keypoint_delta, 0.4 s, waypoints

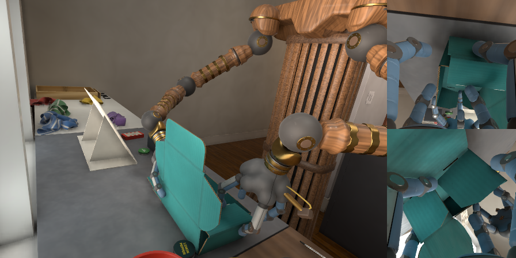R 17 406 674, 55 57 -61, 39 -82 -42, 85, tips 0 -44 180, 90 0 180, 0 60 179, -94 0 178. L 182 379 522, -19 93 31, -12 29 -95, 94, tips 0 59 180, 55 0 179, 0 -55 179, -56 -6 179. Base. Camera 1323, 3 29 96, 99 -11 0

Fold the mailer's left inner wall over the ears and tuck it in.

R501500499502497500499504504t500502499i502500499m500500500r510503502 L494503496493492504483506479t500495499i500500500m500500500r502506500 B500500500
